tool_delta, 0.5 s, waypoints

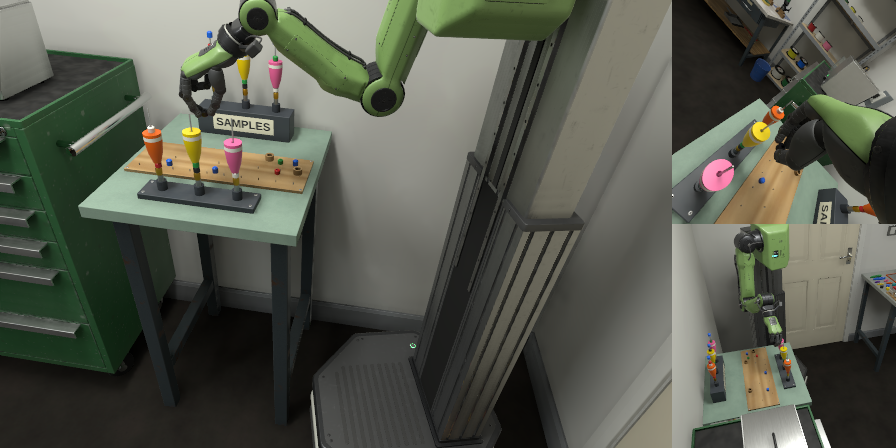R -242 361 864, -6 99 11, -99 -5 -9, 8, tips 15 36 124, 24 59 125, 6 59 125, -10 41 61. Base. Camera 548, 4 59 81, 100 -7 0

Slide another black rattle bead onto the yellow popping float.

R512527473500501497497t500501500i500500499m500498499r500500500 B500500500
